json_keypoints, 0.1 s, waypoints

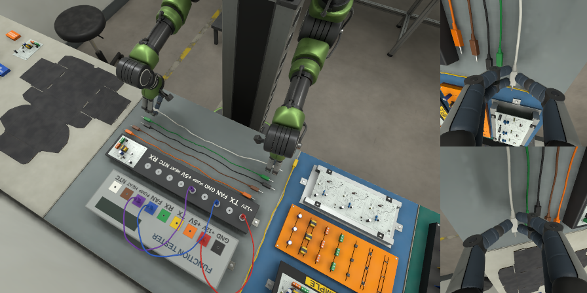R 286 -228 50, 18 -9 -98, 98 0 18, 5, tips 0 -10 143, 12 12 146, -12 12 146. L 288 266 50, 17 9 -98, -98 -2 -17, 5, tips 0 11 143, 12 -11 146, -12 -12 146. Base. Camera 612 238 796, -37 -21 -91, -47 88 -1
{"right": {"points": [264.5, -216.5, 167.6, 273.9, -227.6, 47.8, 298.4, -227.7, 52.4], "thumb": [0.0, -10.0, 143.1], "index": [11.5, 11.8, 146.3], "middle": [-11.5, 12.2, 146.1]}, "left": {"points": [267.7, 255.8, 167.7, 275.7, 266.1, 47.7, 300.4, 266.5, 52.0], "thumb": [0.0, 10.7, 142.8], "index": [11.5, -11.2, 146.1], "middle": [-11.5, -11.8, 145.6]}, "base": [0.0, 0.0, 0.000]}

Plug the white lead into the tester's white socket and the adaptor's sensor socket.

{"right": {"points": [257.7, -215.5, 191.6, 278.8, -220.1, 73.1, 298.0, -221.7, 78.3], "thumb": [0.0, 21.1, 122.5], "index": [11.5, -16.3, 131.2], "middle": [-11.5, -14.9, 132.0]}, "left": {"points": [259.7, 248.1, 190.5, 279.5, 252.0, 71.8, 298.8, 253.9, 76.8], "thumb": [0.0, -19.7, 124.0], "index": [11.5, 16.7, 131.6], "middle": [-11.5, 14.8, 131.7]}, "base": [0.4, 0.1, 0.000]}
